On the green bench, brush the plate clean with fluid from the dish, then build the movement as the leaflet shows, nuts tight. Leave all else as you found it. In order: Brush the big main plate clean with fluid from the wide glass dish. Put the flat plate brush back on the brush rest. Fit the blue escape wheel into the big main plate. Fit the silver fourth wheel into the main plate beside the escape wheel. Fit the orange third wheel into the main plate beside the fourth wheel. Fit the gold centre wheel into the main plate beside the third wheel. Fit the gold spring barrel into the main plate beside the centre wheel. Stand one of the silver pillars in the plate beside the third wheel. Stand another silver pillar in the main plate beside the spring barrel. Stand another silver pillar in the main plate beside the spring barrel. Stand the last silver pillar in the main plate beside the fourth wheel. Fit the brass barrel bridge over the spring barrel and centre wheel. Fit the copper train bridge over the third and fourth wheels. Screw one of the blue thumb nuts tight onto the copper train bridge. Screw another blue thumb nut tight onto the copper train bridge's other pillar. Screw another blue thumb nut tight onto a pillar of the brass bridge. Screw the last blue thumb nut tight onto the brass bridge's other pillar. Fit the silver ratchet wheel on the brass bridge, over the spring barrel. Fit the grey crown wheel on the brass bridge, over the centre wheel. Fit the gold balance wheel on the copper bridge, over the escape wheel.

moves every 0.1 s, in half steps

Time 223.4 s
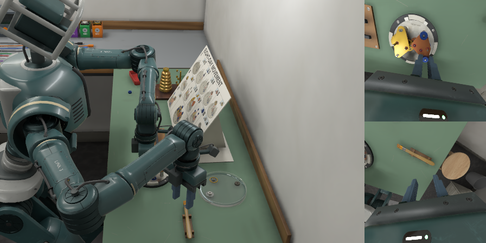C533 R513702459500600500571500429040e459660409 L485723515500600500498500400014e477659589

L500500500500618500500e500500503
L500500500500618500500
L500500500500620500500
L500500500500612500500e500502500
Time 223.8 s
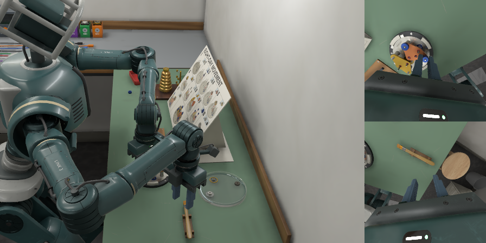C533 R513702459500600500571500429040e459660409 L485723515500600501420501440014e477660589

L500500500500568500500
hold
L500500500500490500500
hold
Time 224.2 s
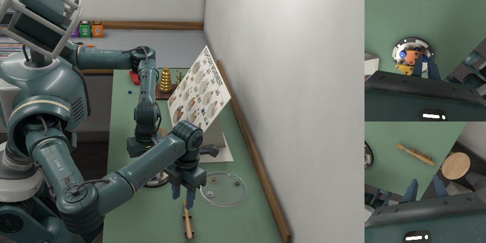C533 R513702459500600500571500429040e459660409 L485723515500600501406501465014e477659589

hold
hold
hold
L500500500500498500510
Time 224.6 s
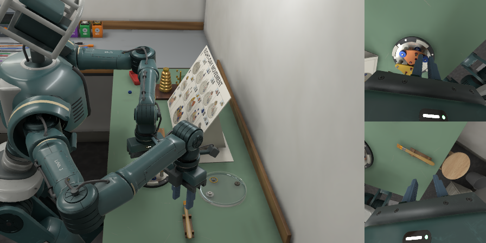C533 R513702459500600500571500429040e459660409 L485723515500600501408501461014e477659589

L500500500500498500509
hold
hold
L500496500
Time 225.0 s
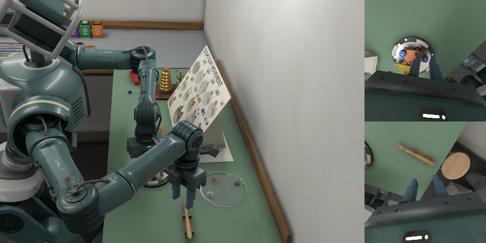C533 R513702459500600500571500429040e459660409 L485723515500600501408501460023e477659589

L500484500
L499476501
L498476504
L498478513500492500500
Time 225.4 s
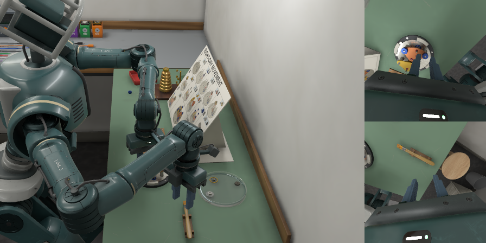C533 R513702459500600500571500429040e459660409 L485719515501600501408501460023e477657589

L494474532500480500500
L488474558500464500500
L483478581501448501500e488478582
L481484597501438501503
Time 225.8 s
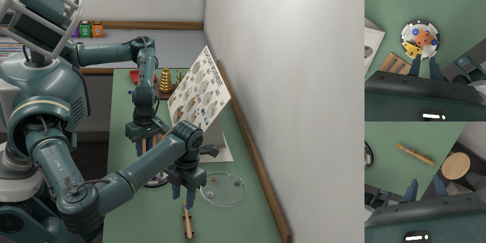C533 R513702459500600500571500429040e459660409 L483713527500600501422501437023e476654602

L480488603500432500500
L478492605500430500500
L476496607501430501500
L479498607501432501500e447492598
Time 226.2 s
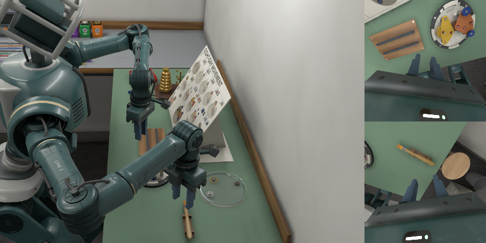C533 R513702459500600500571500429040e459660409 L478711550500600500464500407026e468652624

L479500607501432501500e437494599
L477502608501430501500e427498595
L479504607501430501500e419502589
L479504607501430501500e409506584
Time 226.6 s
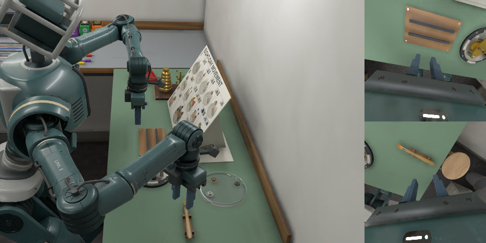C533 R513702459500600500571500429040e459660409 L473711574500600500517500401026e452651646

L479504607501430501500
L479504607500430500500
L479506607500432500500
L479508607501432501500
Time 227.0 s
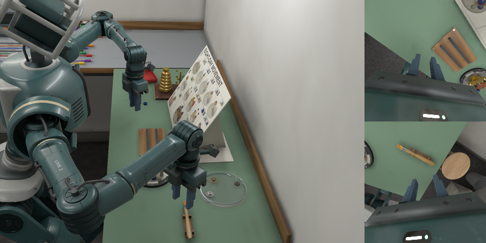C533 R513702459500600500571500429040e459660409 L469712598500600499565500424026e428655661

L480510605501432501500
L480510605501432501500
L480510605503432500500
L480512605503432500500
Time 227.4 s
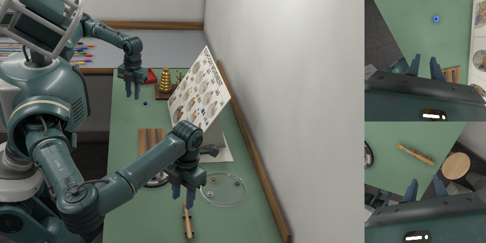C533 R513702459500600500571500429040e459660409 L464715622499600500594500467026e404660667

L480516605500432500500
L479518604500432500500
L480520603501434499500
L482522598503438500500
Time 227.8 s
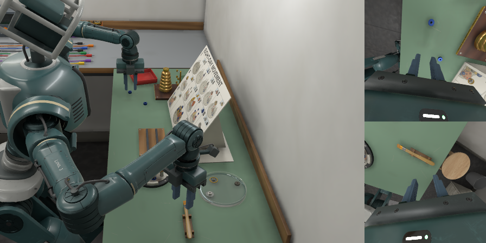C533 R513702459500600500571500429040e459660409 L460718642500600499599500513026e387663666

L484528591501442501500
L486530573500452500500
L491526546500470500500
L496518523500486500500
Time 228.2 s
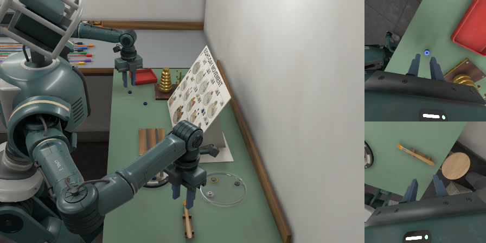C533 R513702459500600500571500429040e459660409 L456725661500600499585501552026e381663665

L500510508
L500504503
hold
hold
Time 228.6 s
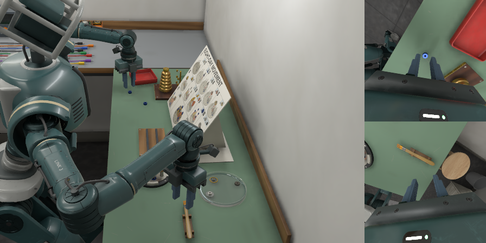C533 R513702459500600500571500429040e459660409 L456726662500600499584500554026e381663665

hold
L501512499
L503526497
L503530497
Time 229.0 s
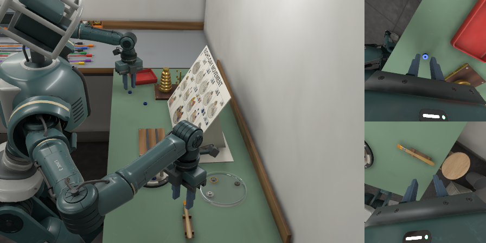C533 R513702459500600500571500429040e459660409 L456729662500600500584500554026e382663665

L501526499
L501518499
hold
L500502500
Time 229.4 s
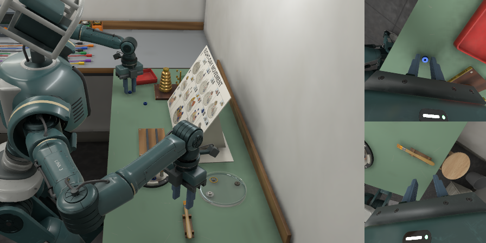C533 R513702459500600500571500429040e459660409 L456733662500600500584500554026e383663665

L500500500501500499481
hold
L499500499500500500500
hold
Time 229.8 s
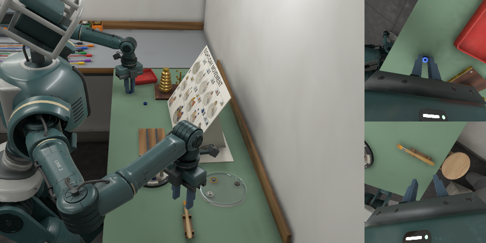C533 R513702459500600500571500429040e459660409 L456733662500600500584500554015e383663665

L500500500
hold
hold
L500488500
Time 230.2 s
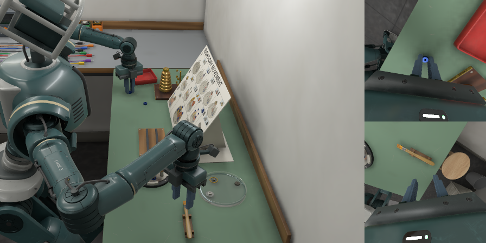C533 R513702459500600500571500429040e459660409 L456733662500600500584500554015e383663665

L500476500
L500470500
L500468497
L503470489500494500500
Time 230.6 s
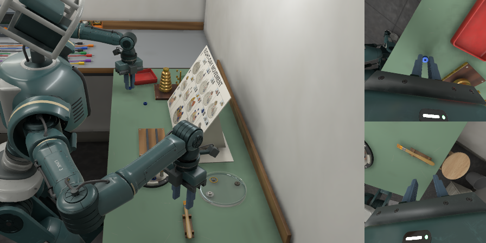C533 R513702459500600500571500429040e459660409 L456728661500600500584500554015e382663665

L508472476500488500500
L516470450499476501500
L523468424499464501500
L526470410501456501500
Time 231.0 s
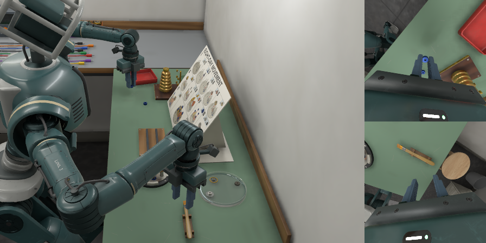C533 R513702459500600500571500429040e459660409 L460720651500600500573500568015e386663666

L529474405500450500500
L529480402499448501500
L531484398499448501500
L531486401499450501500e586488496
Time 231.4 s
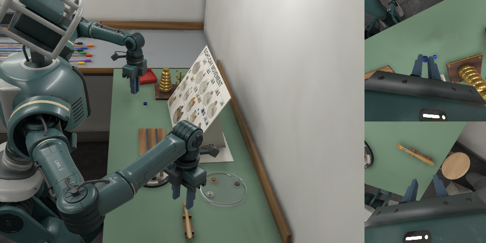C533 R513702459500600500571500429040e459660409 L466715629500600501543499590015e402662667

L529486399499448501500e594484489
L531488401500448500500e598484483
L531488401500448500500e601488474
L531490401497448500500e599488466
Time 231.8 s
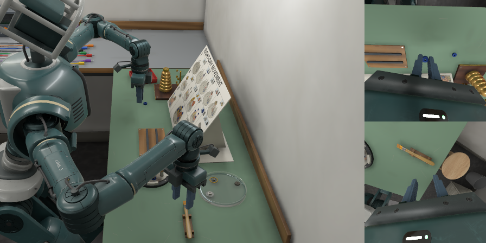C533 R513702459500600500571500429040e459659409 L473712607500600501505499600015e424658663

L531492398497446500500e599488457
L531492398500446500500e601486444
L532494399500448500500e596484436
L531496401499448499500
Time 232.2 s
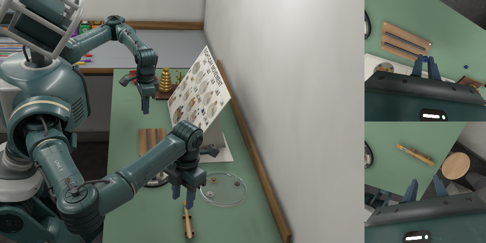C533 R513702459500600500571500429040e459660409 L480711584500600500466499594015e446655651

L531496401499448499500
L532498399500448500500
L532500399500448500500
L532502399499448499500
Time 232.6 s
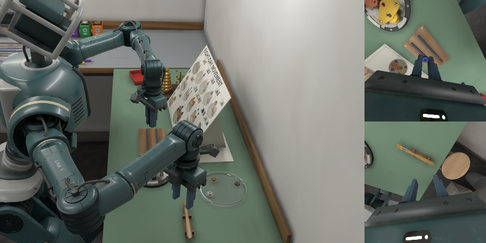C533 R513702459500600500571500429040e459660409 L487710561500600501432499573015e464654632

L531504401499450499500
L532510399499448499500e545496401
L531514401500450500500e536498404
L527520418499458499500
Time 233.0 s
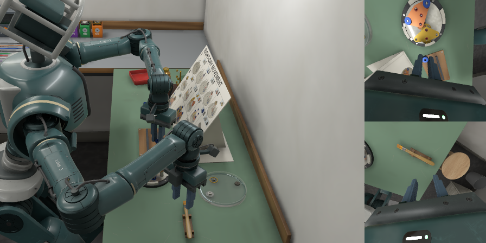C533 R513702459500600500571500429040e459659409 L494712539500600501409499542015e473653611

L521530437499466499500
L513532464499480499500
L505526487500492500500
L501516499
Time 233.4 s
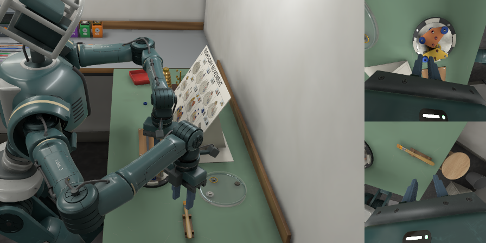C533 R513702459500600500571500429040e459659409 L497718530500600500404500526015e476657602

hold
L500502500
hold
hold
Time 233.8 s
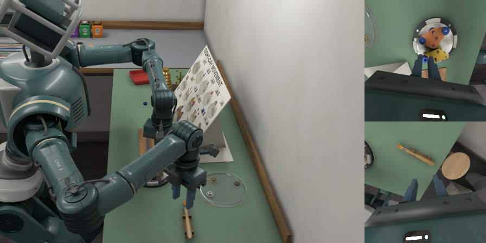C533 R513702459500600500571500429040e459659409 L497719530500600500404500526015e476657602

hold
hold
L500502503
L501504504
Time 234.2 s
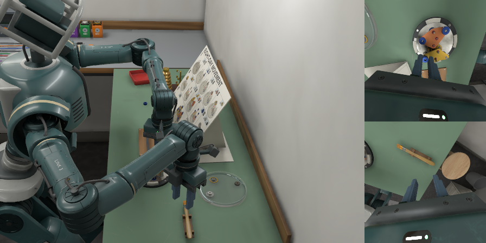C533 R513702459500600500571500429040e459659409 L497719530500600500404500526015e476657602

L500508506
L500508506
L501508504
L501508501
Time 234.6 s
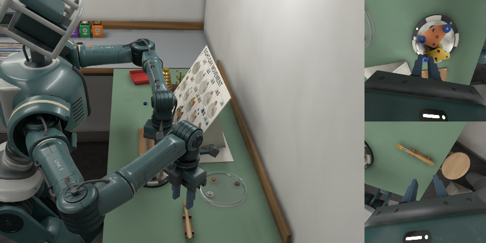C533 R513702459500600500571500429040e459659409 L497721531500600500404500526015e476658603

L500508500
L500506500
L500504500
hold
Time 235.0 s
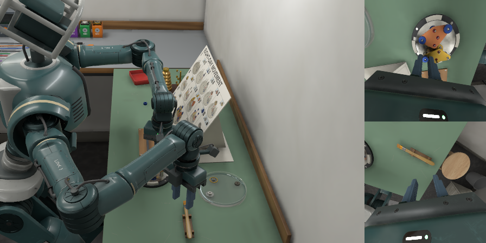C533 R513702459500600500571500429040e459659409 L497722531500600500404500526015e476659603

hold
L500502500500548497500
L500502500500594497500e500500500
L500502500500610500500
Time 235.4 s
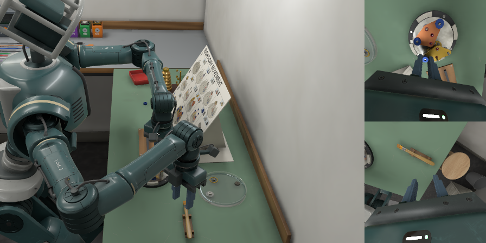C533 R513702459500600500571500429040e459660409 L497722531501600500413501549015e476659603

L500502500500612500500
L500502500500612500500e500502500
L500502500500610500500
L500502500500610500500e500500500
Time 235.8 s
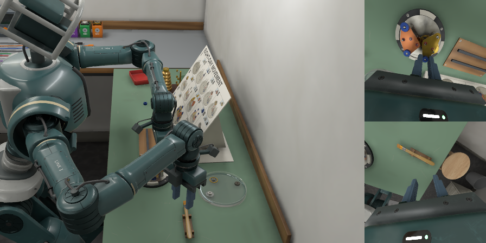C533 R513702459500600500571500429040e459660409 L497722531501600500479500598015e476660603

L500502500500610500500
L500502500500612500500
L501502501500610500500e500500500
L501502501500610500500
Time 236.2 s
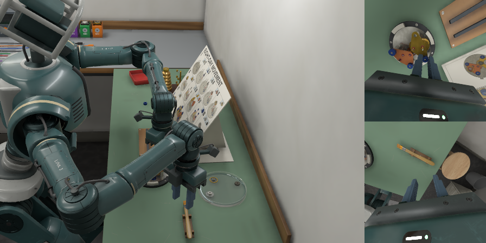C533 R513702459500600500571500429040e459660409 L497722531500600500567500574015e476660603

L501502501500612500500
L501502501500610500500e500502500
L501502501500610500500
L501502501499612499500
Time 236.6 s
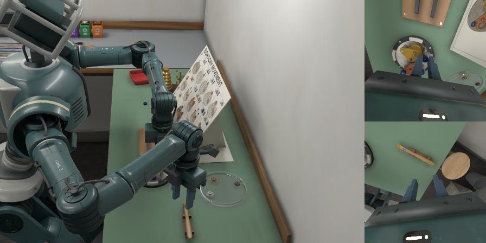C533 R513702459500600500571500429040e459660409 L497722531500600500600500498015e476661603

L501502499499610499500e500500500
L501502499501610499500
L501502499501610499500
L501502499500612500500e500502500
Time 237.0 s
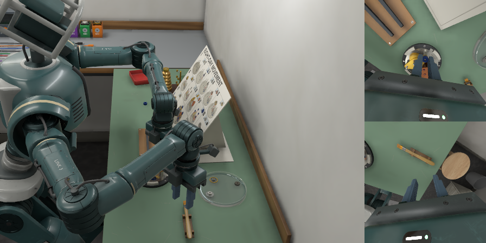C533 R513702459500600500571500429040e459659409 L497722531500600501565500424015e476661603

L501502499499612499500
L501502499499610499500
L501502499500612500500e499498501
L501502499500610500500
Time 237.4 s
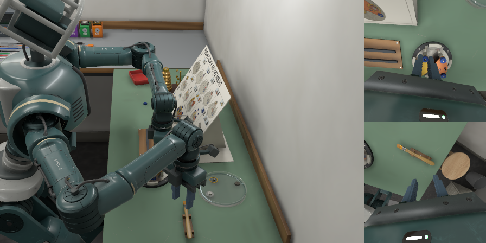C533 R513702459500600500571500429040e458660409 L497722531500600500486500401015e476661603

L501502499500610500500
L500502500500612500500e500502500
L500502500499604499500
L500502500499564499500
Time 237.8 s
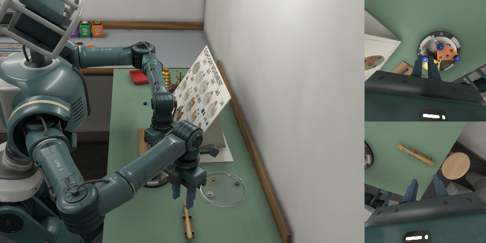C533 R513702459500600500571500429040e459660409 L497722531501600500418501443015e476661603

L500502500500522500500
hold
hold
L500500500500450500510e500496500
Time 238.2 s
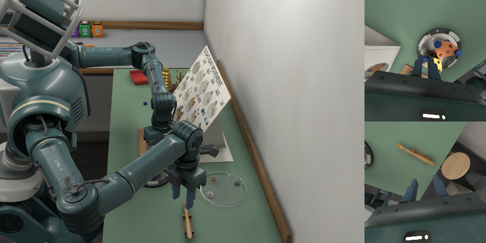C533 R513702459500600500571500429040e459660409 L497722531501600500413501451015e476662603

L500500500500398500506
L500500500500382500500
L500500500499382501500e500498497
L501500501499382501500
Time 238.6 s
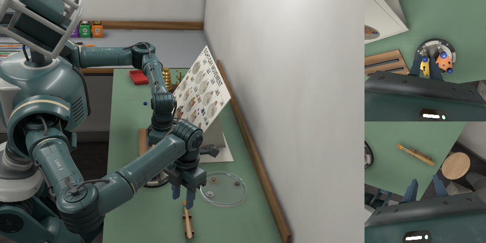C533 R513702459500600500571500429040e459660409 L497722531500600500476500403021e476661603

L501500501500382500500
L500498500500380500500e500496500
L500500500500382500500
L500500500500384500500
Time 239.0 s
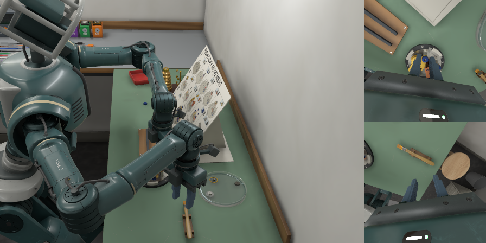C533 R513702459500600500571500429040e459659409 L497722531501600500562500421021e476661603

L500500500500382500500e500498500
L500500500500382500500
L497500500500384500500e500494497
L497500500499382501500
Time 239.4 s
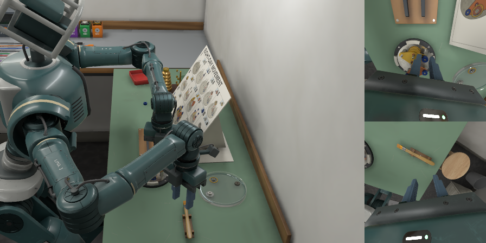C533 R513702459500600500571500429040e459660409 L497722531501600500600499499021e476660603

L500500500499382501500
L500500500499382501500e500494500
L500500500500382500500
L500500500501382501500
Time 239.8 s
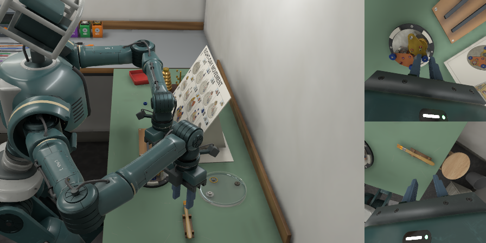C533 R513702459500600500571500429040e459660409 L497722531501600500563499578021e476659603

L499502499500382500500
L499500499500384500500e500498500
L500500500499382501500
L500500500499382501500e500496500
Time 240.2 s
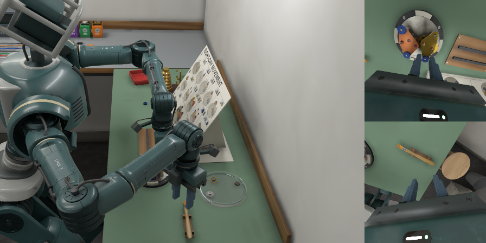C533 R513702459500600500571500429040e458659409 L497722531500600500478500598021e476660603

L500500500500390500500
L500500500500432500500
L500500500500478500479
hold
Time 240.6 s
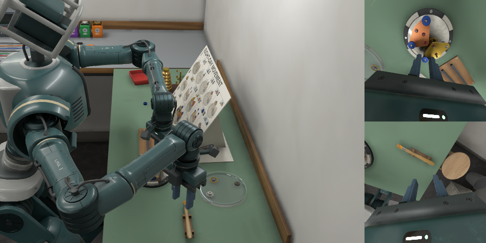C533 R513702459500600500571500429040e458659409 L497722531500600500432500574021e476659603

L500500500500500500500
L500500500
L500500500500508500500
L500500500500550500500
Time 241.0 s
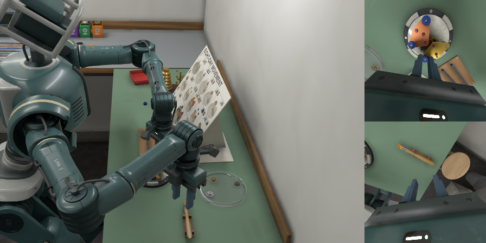C533 R513702459500600500571500429040e458659409 L497722531500600500434500575015e476659603

L500500500500594500500e500498497
L500500500500614500500
L500500500500618500500
L500500500500618500500e500498500
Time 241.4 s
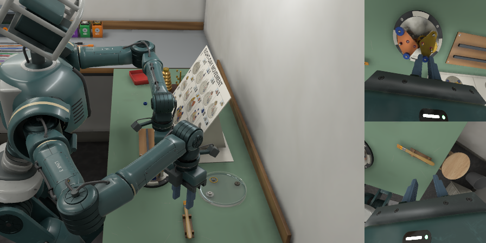C533 R513702459500600500571500429040e459660409 L497722531500600500495500600015e476660603

L500500500500620500500
L501500501500618500500
L501500501500618500500e500504503
L501500501499618499500
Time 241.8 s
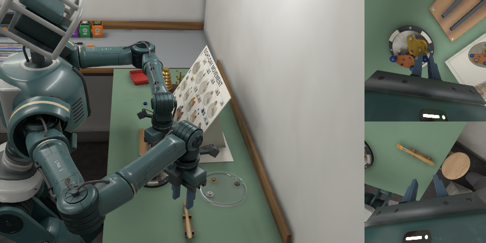C533 R513702459500600500571500429040e459659409 L497722531500600500582500557015e476660603

L501500501499618499500e500498500
L501500501500618500500
L501500501501618499500
L500500500501618499500e500496497
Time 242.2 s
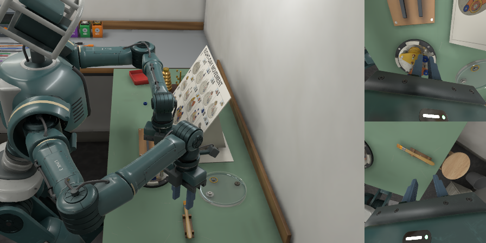C533 R513702459500600500571500429040e459660409 L497722531500600500595500470015e476661603

L501500499501618499500
L501500499501620499500
L501500499500618500500e500500500
L500500500500618500500
